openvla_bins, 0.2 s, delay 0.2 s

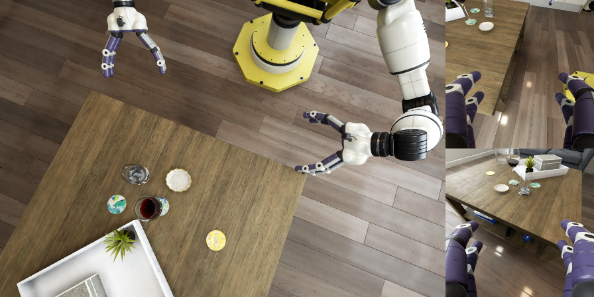R -378 -340 1075, 5 91 40, -99 8 -8, 202, tips 29 -117 235, 29 116 235, -29 116 235, -29 -116 235. L 347 -21 1011, -71 -3 70, 19 -97 16, 197, tips 29 111 235, 29 -111 235, -29 -111 235, -29 111 235. Camera 1592, -1 -21 -98

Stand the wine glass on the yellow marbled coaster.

128 128 128 128 128 128 255 128 128 128 128 128 128 128 128 128 128 128 128 94 138 124 126 116 119 212 128 125 128 128 134 128 128 134 128 128 122 128
